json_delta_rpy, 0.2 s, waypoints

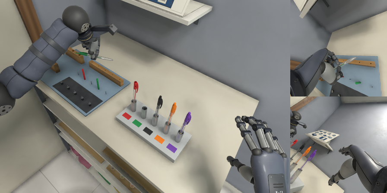R 542 -253 180, 67 60 -43, 32 29 90, 96, tips 15 -12 123, 21 106 124, 4 106 125, -13 107 122, -28 104 102. L 587 321 133, -2 2 -100, -80 -61 0, 0, tips 18 -36 106, 19 -55 108, 6 -44 65, -10 -43 58, -21 -41 53. Base. Camera 214 -182 553, 58 38 -72, 61 -79 8

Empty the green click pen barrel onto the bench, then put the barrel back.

{"right": {"position": {"x": 0.0, "y": -0.1, "z": 0.0}, "thumb": {"thumb_x": -0.1, "thumb_y": 0.1, "thumb_z": 0.0}, "index": {"index_x": 0.0, "index_y": -0.1, "index_z": 0.0}, "middle": {"middle_x": 0.0, "middle_y": -0.1, "middle_z": 0.0}, "ring": {"ring_x": 0.0, "ring_y": -0.1, "ring_z": 0.0}, "little": {"little_x": 0.0, "little_y": -0.1, "little_z": 0.0}}, "left": {"position": {"x": 31.5, "y": -45.7, "z": -4.1}, "rotation": {"roll": -0.4, "pitch": -0.3, "yaw": -9.5}, "thumb": {"thumb_x": 0.8, "thumb_y": -4.6, "thumb_z": -2.0}, "index": {"index_x": 0.6, "index_y": 3.4, "index_z": -2.1}, "middle": {"middle_x": 0.0, "middle_y": 0.0, "middle_z": -0.1}, "ring": {"ring_x": -0.1, "ring_y": 0.7, "ring_z": 0.6}, "little": {"little_x": 0.1, "little_y": -0.2, "little_z": 0.4}}, "base": {"forward": 0.1, "left": 0.0, "turn_left": 0.0}}
